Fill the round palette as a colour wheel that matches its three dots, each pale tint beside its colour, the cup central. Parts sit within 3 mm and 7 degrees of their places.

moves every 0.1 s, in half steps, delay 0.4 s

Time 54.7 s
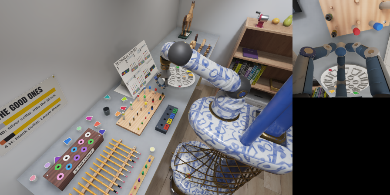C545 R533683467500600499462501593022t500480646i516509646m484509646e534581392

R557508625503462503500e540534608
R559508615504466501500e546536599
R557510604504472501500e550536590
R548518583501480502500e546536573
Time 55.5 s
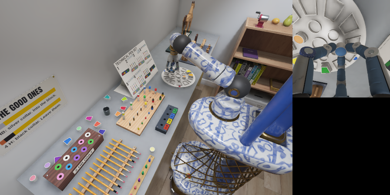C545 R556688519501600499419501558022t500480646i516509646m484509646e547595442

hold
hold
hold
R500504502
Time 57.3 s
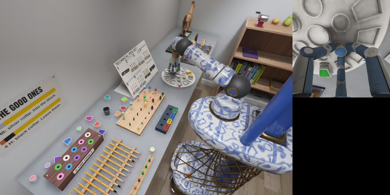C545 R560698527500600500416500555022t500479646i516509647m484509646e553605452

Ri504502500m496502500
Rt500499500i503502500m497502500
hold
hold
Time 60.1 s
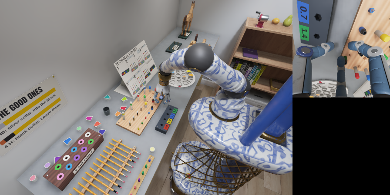C545 R527686425500600501425499567033t500475646i521512647m479512647e546571365

R468500375498506501500e548514437
R468500375498506501500e546518443
R469502380498506500500e541522450
R471504388e535522457
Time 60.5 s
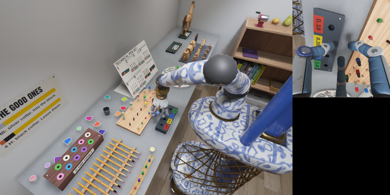C545 R522686397500600501429500570033t500475646i521512647m479512647e558571346

R476508402498502501500e525524465
R484516422498502501500
R490522448
R494526474
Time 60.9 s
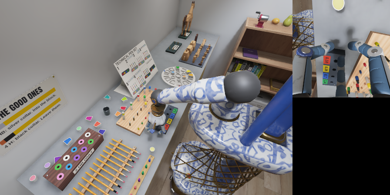C545 R515686369501600501432500573033t500475646i521512647m479512647e568575332

R498520491
hold
R500502502
R500500502
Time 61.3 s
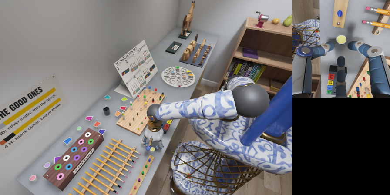C545 R511689352500600501433500574033t500475646i521512647m479512647e572580326

hold
hold
R501506502t500498500i502501500m498501500
R501512504
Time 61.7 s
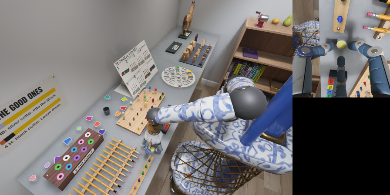C545 R511692351500600500433500574033t500475646i521512647m479512647e571582326

R501520504t500499500i501501500
R501526504
R501528502
R501526502e491520494
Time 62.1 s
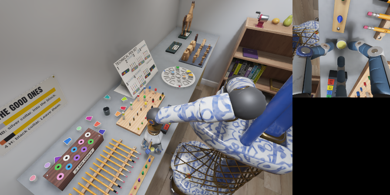C545 R511693351500600500433500574035t500474646i522513647m478512647e571582326

R500518500
R500512500
hold
hold
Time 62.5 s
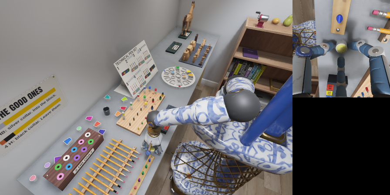C545 R511699352500600500433500574037t500474646i523513647m477513647e569584326

hold
Rt500505500i495497500m505498500
R500500500
Rt500505500i495497500m505497500
Rt500505500i495497500m505497500
Rt500505500i495497500m505497500
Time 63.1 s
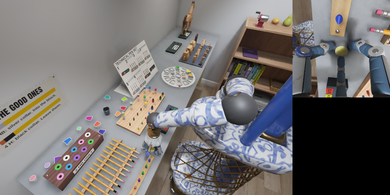C545 R511701352500600500433500574037t500474646i523513647m477513647e568587325

Rt500501500i498499499m501499499
Rt500503498i495497497m505497497
Rt500506497i491494495m509495495
R500490500
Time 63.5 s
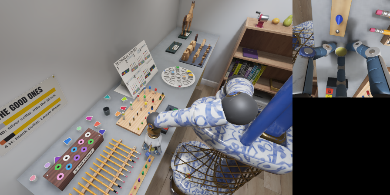C545 R511701352500600500433500574025t500480647i518510647m482510647e568587325

R500474500i492495496
R504458517i492496496
R511446548
R522452579e499458531
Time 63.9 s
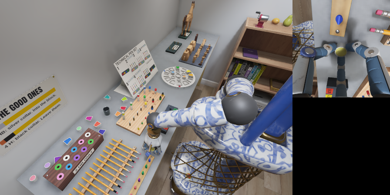C545 R511701352500600500433500574022t500480646i516509647m483510646e568587325

R532472608500498500500e482464539
R537488622500496500500e466470549
R542494627502496499500e458474556
R544494628502496499500e457478562
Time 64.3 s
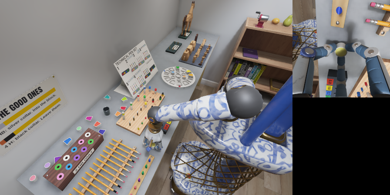C545 R512693356500600500433500574022t500481646i516509646m483509646e570580328

R544494628502494499500e453482567
R544494628502494499500e452488573
R544494628500494500500e450492579
R540494627500494500500e451498585
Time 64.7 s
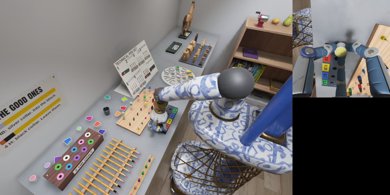C545 R520689382500600499431500573022t500481646i516509646m483509646e563573338

R539494629502494499500e452502589
R539496629502494499500e455508594
R537498628502494500500e460514599
R537498628502494500500e468518601
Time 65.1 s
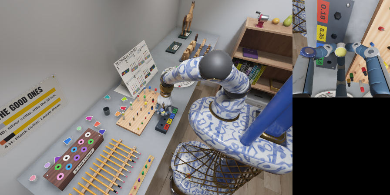C545 R529687409500600499428500569022t500481646i516509646m483509646e553569355

R540498627502494499500e475520603
R542498627502494500500e483522607
R544500626502494500500e491526607
R549502623502494500500e499528607
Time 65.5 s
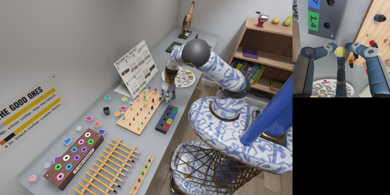C545 R538687437500600499425500566022t500481646i516509646m483509646e543571377

R553502622502494500500e508530605
R558502621502494500500t500507497m507495497e516532605
R560502617502496500500e525532603
R565502614502496500500e534532599
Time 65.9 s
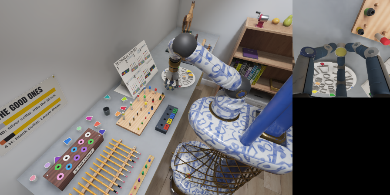C545 R547686465500600499422501562022t500481646i516509646m483509646e539576401

R570502611502494500500e541536596
R572502605e547536589
R571502599504496501500e550536582
R564508583
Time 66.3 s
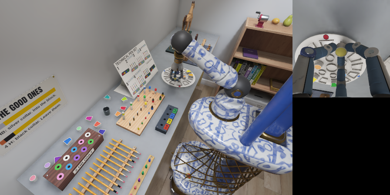C545 R560687492500600499419501559022t500481646i516509646m483509646e542583425

R553520564i494495497m508495496
R533526541
R514528520
R501522504
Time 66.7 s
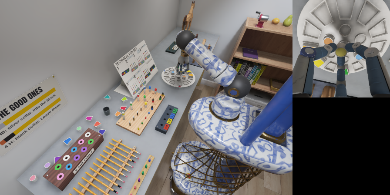C545 R575688515500600499417501556022t500481646i516509646m483509647e552592445

R500510500
R500502500
hold
hold
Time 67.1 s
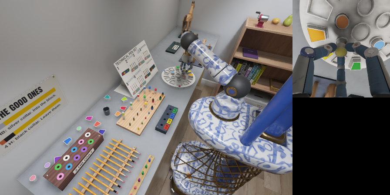C545 R584693525500600499417500555022t500481646i516509646m483509646e560598455

R497504497
R493508496
R494512499
R498516500
R500514500
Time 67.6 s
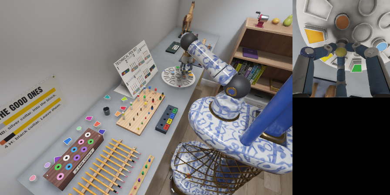C545 R584695525500600500417500555022t500481646i516509646m483509646e560599455

R500510500
R500506500500498500500
hold
hold
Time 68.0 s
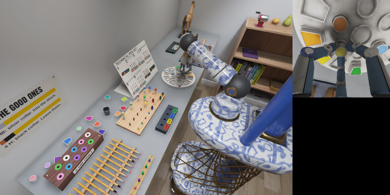C545 R583697525500600500417500555022t500481646i516509646m483509646e559600455

Rt500505498i495497498m506497498
Rt500502499i498499499m502499499
Rt500499500i501500500m499500500
Rt500499500i501501500m499500500
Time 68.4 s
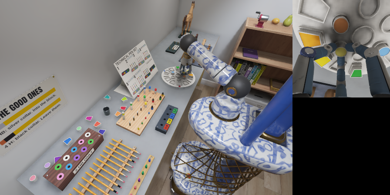C545 R583699525500600500416500555022t500481646i516509646m483509646e559600455

Rt500498500i502501500m499501500
Rt500498500i503501500m498501500
Rt500497500i503502500m497502500
Ri503502500
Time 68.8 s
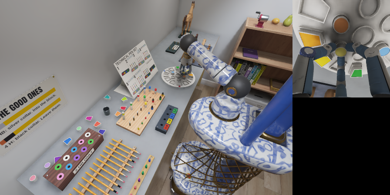C545 R583699525500600500416500555024t500479646i516509646m482510647e559600455

hold
Ri502501500
R500496500m500501500
R500482500
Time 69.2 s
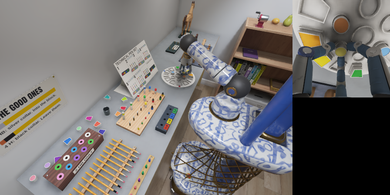C545 R583699525500600500416500555030t500476646i519511646m480511647e559601455

R495464497e493484488
R472452481500504500500e474474469
R443448462500506500500
R418460439498510500500
R405474424498516500500
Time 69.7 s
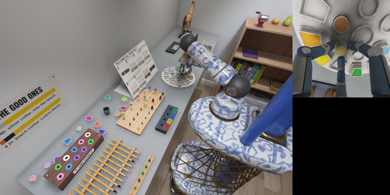C545 R583697525500600500416500555033t500476646i521512646m479512647e559599455

R401480415498522500500e439476409
R400482408498528500500
R403484407498530500500
R403484407498532500500e460484400
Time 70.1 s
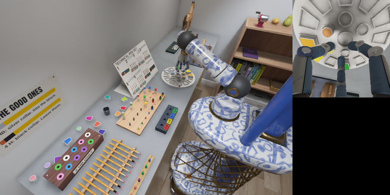C545 R571687517500600500419499559033t500476646i521512646m479512647e552592445

R405484407498532500500e466492401
R405484407498532500500e473494405
R404482409498532500500e479498409
R402482411498534500500e485502414
